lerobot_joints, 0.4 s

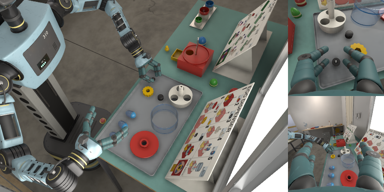R joints 39 45 -4 83 -54 83 -141, 532 -243 331, 21 98 -7, 97 -21 -13, 112, tips 19 -66 131, 19 66 131, -19 66 131, -19 -66 131. L joints 36 62 -57 117 38 -42 123, 536 181 43, 66 -34 -67, -46 -89 0, 35, tips 19 26 131, 19 -26 131, -19 -26 131, -19 26 131. Torso joints 653. Base. Camera 822 -546 1061, -24 50 -83, 94 34 -7
{"right_j1.pos": 38.7, "right_j2.pos": 45.3, "right_j3.pos": -4.3, "right_j4.pos": 83.5, "right_j5.pos": -54.2, "right_j6.pos": 83.5, "right_j7.pos": -141.0, "right_grip.pos": 100, "right_thumb_x.pos": 18.6, "right_thumb_y.pos": -65.8, "right_thumb_z.pos": 131.2, "right_index_x.pos": 18.6, "right_index_y.pos": 65.7, "right_index_z.pos": 131.2, "right_middle_x.pos": -18.6, "right_middle_y.pos": 65.7, "right_middle_z.pos": 131.2, "right_ring_x.pos": -18.6, "right_ring_y.pos": -65.7, "right_ring_z.pos": 131.2, "left_j1.pos": 35.6, "left_j2.pos": 62.0, "left_j3.pos": -57.0, "left_j4.pos": 116.8, "left_j5.pos": 37.5, "left_j6.pos": -41.7, "left_j7.pos": 123.4, "left_grip.pos": 32, "left_thumb_x.pos": 18.6, "left_thumb_y.pos": 25.8, "left_thumb_z.pos": 131.2, "left_index_x.pos": 18.6, "left_index_y.pos": -25.7, "left_index_z.pos": 131.4, "left_middle_x.pos": -18.6, "left_middle_y.pos": -26.0, "left_middle_z.pos": 130.8, "left_ring_x.pos": -18.6, "left_ring_y.pos": 25.9, "left_ring_z.pos": 131.1, "t1.pos": 653.4, "forward.pos": 0.0, "left.pos": 0.0, "turn_left.pos": 0.0}

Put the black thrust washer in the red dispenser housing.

{"right_j1.pos": 38.6, "right_j2.pos": 45.3, "right_j3.pos": -4.3, "right_j4.pos": 83.5, "right_j5.pos": -54.2, "right_j6.pos": 83.5, "right_j7.pos": -141.1, "right_grip.pos": 100, "right_thumb_x.pos": 18.6, "right_thumb_y.pos": -65.8, "right_thumb_z.pos": 131.2, "right_index_x.pos": 18.6, "right_index_y.pos": 65.7, "right_index_z.pos": 131.2, "right_middle_x.pos": -18.6, "right_middle_y.pos": 65.7, "right_middle_z.pos": 131.2, "right_ring_x.pos": -18.6, "right_ring_y.pos": -65.7, "right_ring_z.pos": 131.2, "left_j1.pos": 35.3, "left_j2.pos": 61.7, "left_j3.pos": -58.2, "left_j4.pos": 115.8, "left_j5.pos": 36.0, "left_j6.pos": -40.4, "left_j7.pos": 124.1, "left_grip.pos": 31, "left_thumb_x.pos": 18.6, "left_thumb_y.pos": 25.8, "left_thumb_z.pos": 131.3, "left_index_x.pos": 18.6, "left_index_y.pos": -25.7, "left_index_z.pos": 131.0, "left_middle_x.pos": -18.6, "left_middle_y.pos": -25.1, "left_middle_z.pos": 131.2, "left_ring_x.pos": -18.6, "left_ring_y.pos": 24.9, "left_ring_z.pos": 131.6, "t1.pos": 653.9, "forward.pos": 0.0, "left.pos": -0.1, "turn_left.pos": 0.0}
